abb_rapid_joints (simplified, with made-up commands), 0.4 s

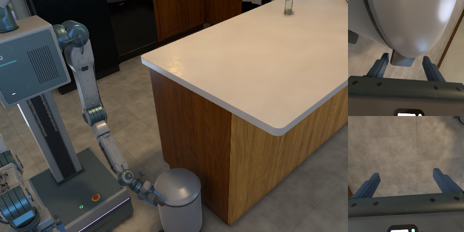R joints 48 0 68 0 -115 0, 725 -240 809, 0 0 -100, 0 100 0, 110. L joints 4 -5 47 -84 -29 12, 520 264 358, 64 42 -64, 53 35 77, 70. Torso joints 641. Camera 1357 -173 1590, -65 46 -60, 63 77 -9
T_ROB_R: MoveAbsJ [48.1,0.0,67.5,0.0,-115.5,0.0], v10, fine, tool0;
T_ROB_R: g_MoveTo 110.0;
T_ROB_L: MoveAbsJ [4.1,-5.4,46.6,-83.7,-28.9,11.6], v10, fine, tool0;
T_ROB_L: g_MoveTo 69.8;
Set_torso [641.0];

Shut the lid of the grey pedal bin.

T_ROB_R: MoveAbsJ [48.1,0.0,67.7,0.0,-115.6,0.0], v10, fine, tool0;
T_ROB_L: MoveAbsJ [0.9,-6.2,52.5,-79.6,-29.6,6.0], v60, fine, tool0;
T_ROB_L: g_MoveTo 109.8;
